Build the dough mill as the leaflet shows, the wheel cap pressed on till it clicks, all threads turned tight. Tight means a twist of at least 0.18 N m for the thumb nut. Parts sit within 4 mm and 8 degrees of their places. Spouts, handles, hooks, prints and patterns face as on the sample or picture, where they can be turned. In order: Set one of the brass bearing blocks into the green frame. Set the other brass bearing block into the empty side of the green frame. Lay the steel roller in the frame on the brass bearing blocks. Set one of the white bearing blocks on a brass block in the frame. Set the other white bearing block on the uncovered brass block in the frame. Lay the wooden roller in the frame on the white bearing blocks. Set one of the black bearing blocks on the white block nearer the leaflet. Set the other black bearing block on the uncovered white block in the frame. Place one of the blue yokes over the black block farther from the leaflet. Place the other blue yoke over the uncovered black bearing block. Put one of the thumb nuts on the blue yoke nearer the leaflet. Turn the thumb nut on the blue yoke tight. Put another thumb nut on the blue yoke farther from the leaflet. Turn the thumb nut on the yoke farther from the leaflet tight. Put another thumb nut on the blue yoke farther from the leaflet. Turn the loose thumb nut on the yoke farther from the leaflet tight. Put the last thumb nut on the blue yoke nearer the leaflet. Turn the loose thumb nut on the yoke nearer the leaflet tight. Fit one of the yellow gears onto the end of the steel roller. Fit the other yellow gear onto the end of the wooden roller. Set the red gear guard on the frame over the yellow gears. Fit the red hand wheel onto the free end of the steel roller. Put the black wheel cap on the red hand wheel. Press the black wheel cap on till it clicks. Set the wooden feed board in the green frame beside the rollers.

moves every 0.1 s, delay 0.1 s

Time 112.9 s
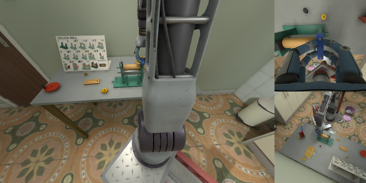C547 R511575392498600499600502508012t518486645i518514646m482514646r482486646e516471308 E449547

R500501500
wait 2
Rt500493499i500494496m500493496r500506496
Rt500483499i500508498m500508498r500492498
Rt500483498i500508498r500492498
Rt500486499i500510499m500509498r500491498
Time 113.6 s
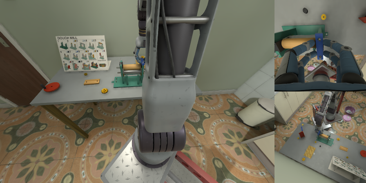C547 R511575392498600499600502508026t518475644i518517644m482517644r482482644e516471308 E449547

Rt500500501i500510501m500510501r500490501
Rt500506502i500506502m500506502r500495502
Rt500507503i500502503m500502503r500499503
hold
hold
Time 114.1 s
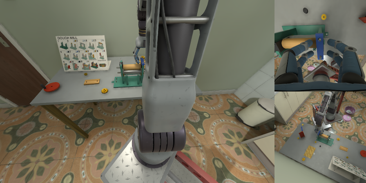C547 R511575392498600499600502508037t518473646i518527646m482527646r482473646e516471308 E449547

hold
hold
R500488500t500498500i500501500m500501500r500499500
R503478500
R516474499
R531479499i500501500m500501500
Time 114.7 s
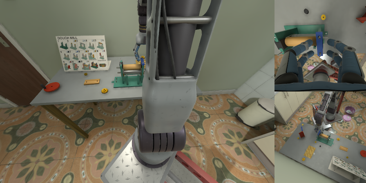C547 R511570392498600499600502508038t518472647i518527647m482527647r482473647e516470307 E449547

R545489499
R551501499
R554508499500499500500
R554510499500497499500
R554512499500493499500
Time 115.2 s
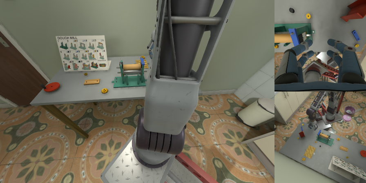C547 R535568391498600499600502509039t518472647i518528647m482527647r482473647e522470305 E449547

R553514499500488499500
R553515499501485499500
R552518499501483499500
R550521499500482499500
R548526499500481499500
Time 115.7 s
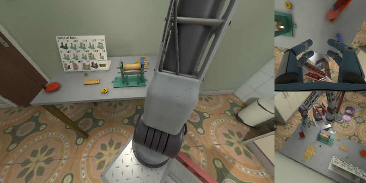C547 R562575391498600500595502532039t518472647i518528647m482528647r482473647e530472311 E449547

R545530499500480499500
R543534499501480499500
R539538499501481499500
R536541499500483499500
R531543499500485499500
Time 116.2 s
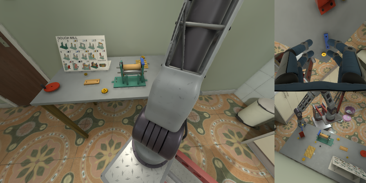C547 R584592390499600500579501561039t518472647i518528647m482528647r482473647e543479321 E449547

R526543499500488499500
R516535499500493500500
R507525500500497500500
R501512500
hold
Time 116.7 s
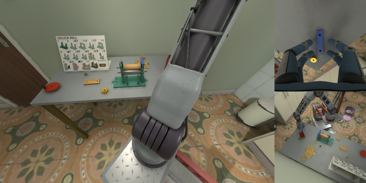C547 R593610390499600500569501572039t518472647i518528647m482528647r482473647e553487330 E449547

hold
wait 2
R499506501t500504500i500496500m500496500r500504500
R498511501t500506500i500495500m500495500r500505500
R498514501t500506500i500495500m500495500r500505500
R499512500t500506500i500495500m500495500r500505500
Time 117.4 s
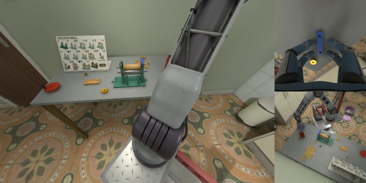C547 R593612390499600500569501572033t518476647i518525647m482525647r482475647e554488331 E449547

R499510500t500506500i500495500m500495500r500505500
R500506500t500506500i500495500m500495500r500505500
Rt500506500i500495500m500495500r500506500
Rt500506500i500495500m500495500
Rt500501500i500498500m500495500r500506500
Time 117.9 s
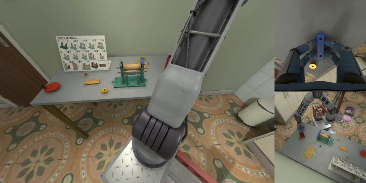C547 R592616390500600500569500572018t518485647i518519647m482518647r482482647e554489333 E449547

Rt500507497i500491497m500491497r500509497
Rt500519491i500472487m500473487r500526487
Rt500530482i500458474m500459474r500540474
R499502500500500500500t500533479i500455469m500456469r500544469
hold
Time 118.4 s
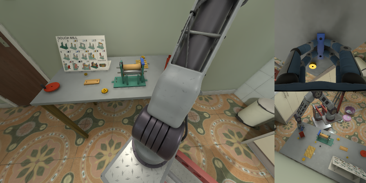C547 R592616390500600500569500572012t518488646i518516646m482515646r482486646e554489333 E449547

R500500500
R500492500500501500500
R498481500
R488465500500503500500
R478455500500505500500
R470451500500507500500
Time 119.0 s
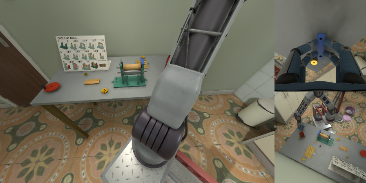C547 R591609390500600500571500571012t519488646i518516646m482515646r482486646e551486329 E449547

R466452499500508500500
R463454499500508500500
R462455499500508501500
R460458500499508501500
R456462500499509501500
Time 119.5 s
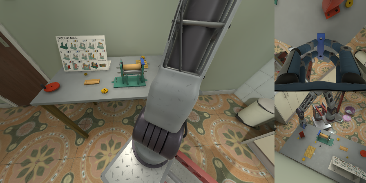C547 R573585390500600500580500561012t519488646i518516646m482515646r482486646e537475316 E449547

R452467500500510500500
R450471499500510500500
R447476500500510501500
R445481500500509501500
R444485500500509501500
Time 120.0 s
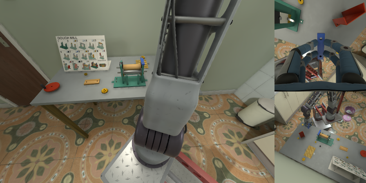C547 R549568390500600500589500546012t519488646i518516646m482515646r482486646e526470306 E449547

R443488499500510500500
R442491499500510501500
R442493499500509501500
R442495500500509501500
R441496500500509500500
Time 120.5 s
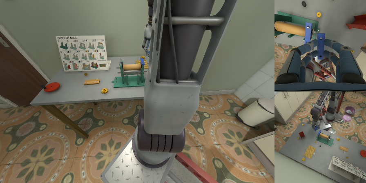C547 R520562389500600500595500531012t519488646i518516646m482515646r482486646e518469301 E449547

R441498499500508501500
R442499499500508501500
R442500500500507501500
R443503500500506501500
R452510500500505501500
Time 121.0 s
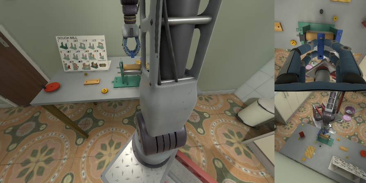C547 R490561389500600500599500517012t519488646i518516646m482515646r482486646e512469302 E449547

R463517500
R479519500
R492515499
R500508500500501500500
R501503500
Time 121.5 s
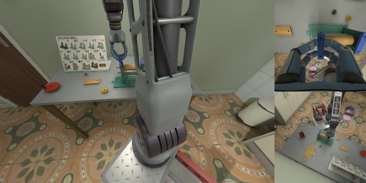C547 R474568389500600500599500513012t519488646i518516646m482515646r482486646e506471307 E449547

hold
hold
Rt500531481m500456469r500542471
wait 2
R500501500
R500502500501500500500
R500503500
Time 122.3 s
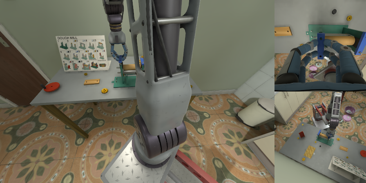C547 R475569389500600500599500512012t519488646i518516646m482515646r482486646e506471308 E449547

R500503500
R500504500
R500504500
R500503500
R500502500
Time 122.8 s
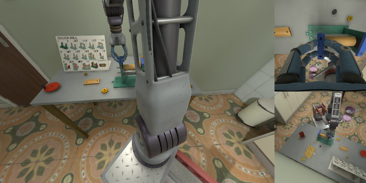C547 R475571389500600501599500512012t519488646i518516646m482515646r482486646e506471308 E449547

hold
hold
hold
R500503500
R500506500
R500507500
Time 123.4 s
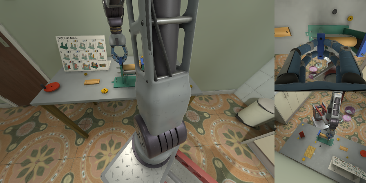C547 R474572389500600501599500512012t519488646i518516646m482515646r482486646e506471308 E449547

R500507500
R500506500
R500505500
hold
hold
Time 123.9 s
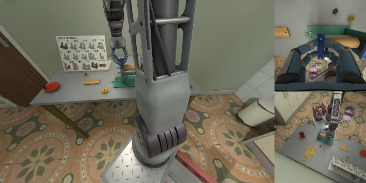C547 R474575389500600501599500512012t519488646i518516646m482515646r482486646e505472309 E449547

hold
Rt500497498i500493496m500494496r500505496
Rt500485498i500509499m500508498r500492498
Rt500487496i500508498r500492498
Rt500483498i500510499m500509498r500491498
Rt500495502i500508501m500510501r500490501
